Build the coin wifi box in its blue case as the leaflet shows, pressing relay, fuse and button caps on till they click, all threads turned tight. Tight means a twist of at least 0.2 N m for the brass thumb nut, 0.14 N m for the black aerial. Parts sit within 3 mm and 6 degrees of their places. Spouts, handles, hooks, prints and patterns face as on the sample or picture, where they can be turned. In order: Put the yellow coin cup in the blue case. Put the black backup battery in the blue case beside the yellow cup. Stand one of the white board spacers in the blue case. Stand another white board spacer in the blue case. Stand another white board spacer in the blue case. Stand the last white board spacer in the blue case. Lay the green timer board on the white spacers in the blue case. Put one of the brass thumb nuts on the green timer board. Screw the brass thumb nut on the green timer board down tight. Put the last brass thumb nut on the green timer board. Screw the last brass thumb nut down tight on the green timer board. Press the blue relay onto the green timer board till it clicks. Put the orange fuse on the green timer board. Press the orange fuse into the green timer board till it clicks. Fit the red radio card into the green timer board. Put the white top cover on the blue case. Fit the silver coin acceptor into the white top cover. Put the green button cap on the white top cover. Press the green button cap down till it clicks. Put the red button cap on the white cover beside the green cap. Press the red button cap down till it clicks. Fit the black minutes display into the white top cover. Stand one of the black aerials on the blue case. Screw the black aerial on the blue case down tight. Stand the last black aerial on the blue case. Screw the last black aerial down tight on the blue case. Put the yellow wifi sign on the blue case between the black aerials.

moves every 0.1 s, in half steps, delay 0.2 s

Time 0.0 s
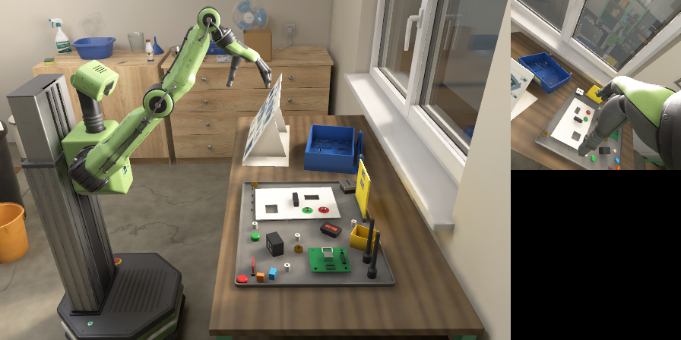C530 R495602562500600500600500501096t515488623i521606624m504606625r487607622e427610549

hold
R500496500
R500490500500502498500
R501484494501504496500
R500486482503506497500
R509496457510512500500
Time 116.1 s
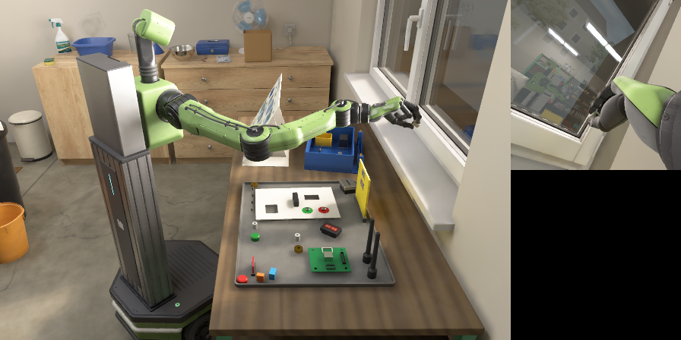C530 R622630546582555482553416488006t514535624i524554625m506558625r489543556e501638529

hold
hold
hold
hold
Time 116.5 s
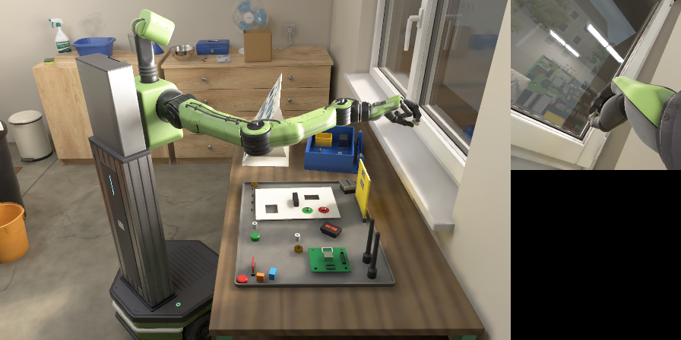C530 R622629546582555482553416488006t514535624i524554625m506558625r489543556e502634530

hold
Rt501511496m500493497
hold
hold
R500494512496492500500t501510497i499497499m500494498
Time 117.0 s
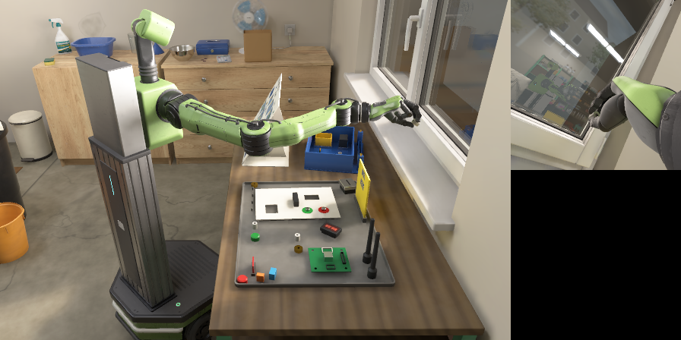C530 R623630546582555482553416488006t514535624i524554625m506558625r489543556e502634530

R502488524494486499500
R501486533492480498500
R502490540491478499500
R501494549489474503500
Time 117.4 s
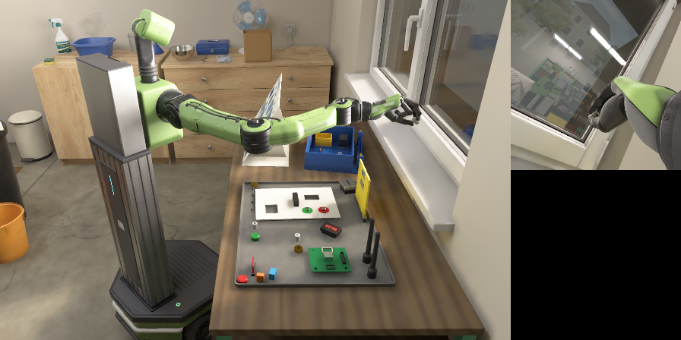C530 R623629548583554485553416493007t515535624i523555625m506559626r489543556e501632530

R498498559488470505500
R494504566487468506500
R492512569488468509500
R489518570488468512500
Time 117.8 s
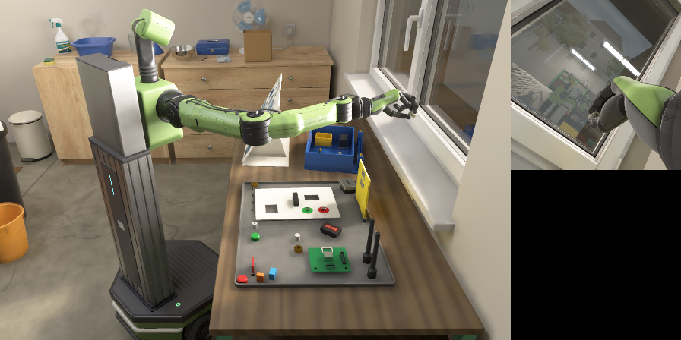C530 R623627559584554496554417510007t515535624i523555625m506559626r489543556e501626530

R486524571489468514500
R483530569490470517500
R478536568489470519500t501511497m500493497
R476540567489472519500
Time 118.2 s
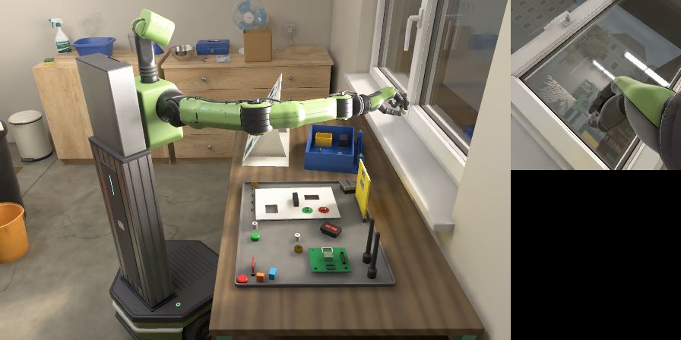C530 R620631574579561510556423529007t515535624i523555625m506559626r489543556e502618533

R474544564490474522500
R471548562490474524500
R467550560490476524500
R464554558489476526500
